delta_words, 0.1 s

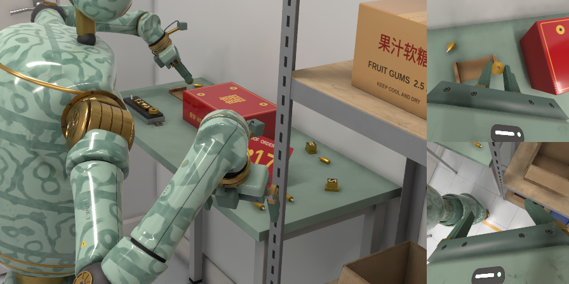R 59 601 1078, 18 84 51, 94 0 -33, 110. L -64 696 2062, 60 79 9, 14 1 -99, 25. Base. Camera 1581, 1 40 91, 100 -2 0

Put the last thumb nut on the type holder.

R right 0 L left 54 up 2 near 9 cw 2 close 25 B500500500
